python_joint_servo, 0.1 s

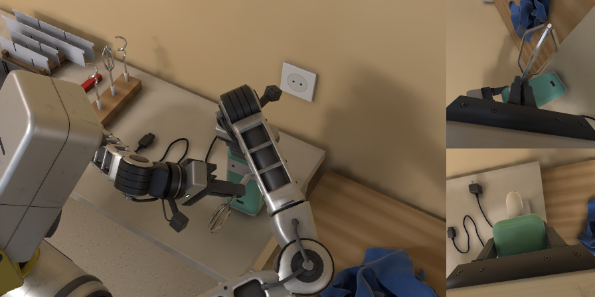R joints 98 34 -73 93 -98 98 49, 521 -138 145, 35 5 -94, 15 -99 0, 76. L joints 79 3 -71 113 -150 79 -50, 421 -169 149, 67 -60 -44, -8 53 -84, 4. Torso joints 294. Camera -115 -517 972, 55 39 -74, 59 -81 1
right.servo_j([1.718, 0.593, -1.269, 1.616, -1.708, 1.718, 0.848])
right.gripper.move(0.076)
left.servo_j([1.381, 0.049, -1.239, 1.970, -2.616, 1.385, -0.877])
left.gripper.move(0.004)
torso.move(0.294)

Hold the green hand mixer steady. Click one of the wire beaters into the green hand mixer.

right.servo_j([1.719, 0.592, -1.268, 1.620, -1.706, 1.722, 0.859])
right.gripper.move(0.066)
left.servo_j([1.380, 0.065, -1.238, 1.930, -2.616, 1.351, -0.900])
left.gripper.move(0.000)
